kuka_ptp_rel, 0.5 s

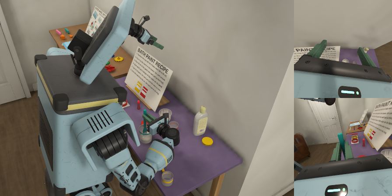R joints 23 -1 -24 89 92 -76 99, 356 95 191, -18 98 0, 98 18 0, 13. L joints 76 57 -35 115 58 -80 -148, 552 309 487, 80 -16 -58, -20 -98 0, 98. Torso joints 500. Base. Camera -165 -832 1127, 39 69 -61, 87 -49 0

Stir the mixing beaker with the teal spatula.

R: PTP_REL {A1 4.59, A2 1.34, A3 -0.47, A4 11.57, A5 -3.28, A6 0.60, A7 16.18}
R: GRIP(0.0)
L: PTP_REL {A1 0.04, A2 -0.06, A3 -0.03, A4 -0.05, A5 -0.04, A6 -0.03, A7 -0.01}
